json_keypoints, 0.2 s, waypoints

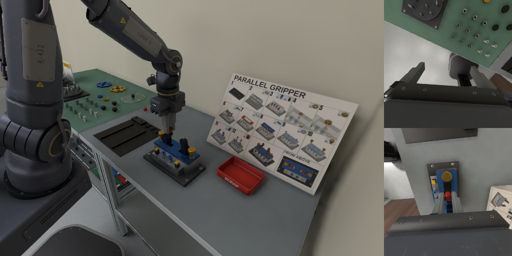R 337 -406 134, 0 0 -100, 94 -34 0, 17. L 434 297 230, 0 0 -100, 0 -100 0, 110. Base. Camera -172 -666 494, 80 28 -53, 35 -94 4
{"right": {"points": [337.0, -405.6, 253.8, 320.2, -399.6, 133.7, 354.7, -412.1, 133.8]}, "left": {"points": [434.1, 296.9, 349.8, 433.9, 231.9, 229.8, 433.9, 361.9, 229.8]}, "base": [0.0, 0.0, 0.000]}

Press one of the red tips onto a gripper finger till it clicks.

{"right": {"points": [336.8, -404.9, 248.2, 327.8, -401.5, 128.2, 346.6, -408.4, 128.3]}, "left": {"points": [434.4, 296.8, 350.0, 434.1, 231.8, 230.0, 434.1, 361.8, 230.1]}, "base": [0.2, 0.1, 0.000]}
